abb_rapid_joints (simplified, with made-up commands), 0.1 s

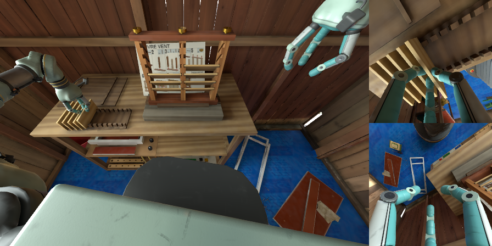R joints 131 40 -107 86 -106 129 143, 486 -258 385, 0 -1 -100, 82 58 -1, 49, tips 0 -33 147, 28 16 147, -28 16 147. L joints 90 72 -96 68 -119 101 -114, 458 606 89, 0 0 -100, 20 -98 0, 12, tips 0 10 148, 13 -9 147, -13 -9 147. Torso joints 294. Base. Camera 99 14 561, 60 10 -80, 16 -99 0
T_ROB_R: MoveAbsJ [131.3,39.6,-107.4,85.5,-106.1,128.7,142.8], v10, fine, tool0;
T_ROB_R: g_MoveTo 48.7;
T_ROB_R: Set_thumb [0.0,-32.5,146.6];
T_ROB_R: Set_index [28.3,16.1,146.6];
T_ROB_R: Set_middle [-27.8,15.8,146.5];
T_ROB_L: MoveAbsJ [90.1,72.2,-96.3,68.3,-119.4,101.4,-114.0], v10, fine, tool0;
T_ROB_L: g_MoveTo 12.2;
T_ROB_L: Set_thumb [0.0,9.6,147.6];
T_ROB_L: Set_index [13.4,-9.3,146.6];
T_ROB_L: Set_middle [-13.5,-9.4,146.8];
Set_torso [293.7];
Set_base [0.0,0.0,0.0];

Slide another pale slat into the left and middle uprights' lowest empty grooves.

T_ROB_R: MoveAbsJ [131.3,39.6,-107.4,85.6,-106.1,128.7,142.8], v10, fine, tool0;
T_ROB_R: g_MoveTo 48.6;
T_ROB_R: Set_thumb [0.0,-33.1,146.7];
T_ROB_R: Set_index [28.6,15.4,146.5];
T_ROB_R: Set_middle [-28.3,15.3,146.5];
T_ROB_L: MoveAbsJ [96.3,73.3,-96.6,73.0,-123.1,108.1,-115.1], v300, fine, tool0;
T_ROB_L: g_MoveTo 0.0;
T_ROB_L: Set_thumb [0.0,-2.7,141.2];
T_ROB_L: Set_index [10.6,-0.5,143.9];
T_ROB_L: Set_middle [-10.6,-0.6,144.0];
Set_base [-0.2,0.0,0.0];
